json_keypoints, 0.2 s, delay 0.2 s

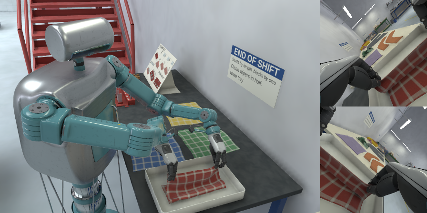R 427 -22 85, 14 -21 -97, 55 -79 25, 0, tips 16 39 125, 21 50 126, 4 48 126. L 603 101 85, 15 -21 -97, -55 79 -26, 0, tips 16 -39 125, 24 -48 125, 4 -47 126. Base. Camera 569 -762 834, -22 84 -49, 96 27 2
{"right": {"points": [409.9, 3.0, 200.7, 421.4, -14.4, 82.1, 432.4, -30.3, 87.2], "thumb": [16.4, 39.0, 125.0], "index": [20.9, 50.0, 125.5], "middle": [4.2, 47.5, 125.6]}, "left": {"points": [585.2, 126.2, 201.0, 597.6, 109.0, 82.5, 608.7, 93.2, 87.7], "thumb": [16.0, -39.4, 124.8], "index": [23.9, -47.6, 124.9], "middle": [3.7, -47.1, 125.7]}, "base": [0.0, 0.0, 0.000]}

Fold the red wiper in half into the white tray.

{"right": {"points": [395.9, 21.9, 174.7, 411.2, -0.3, 57.3, 422.1, -15.9, 63.4], "thumb": [16.6, 57.6, 118.1], "index": [19.7, 37.8, 120.8], "middle": [5.0, 42.2, 122.8]}, "left": {"points": [571.9, 144.1, 174.3, 587.8, 122.4, 56.9, 598.7, 106.8, 63.0], "thumb": [16.6, -57.4, 118.1], "index": [19.4, -37.1, 120.5], "middle": [4.4, -42.2, 122.4]}, "base": [-0.1, 0.1, 0.000]}
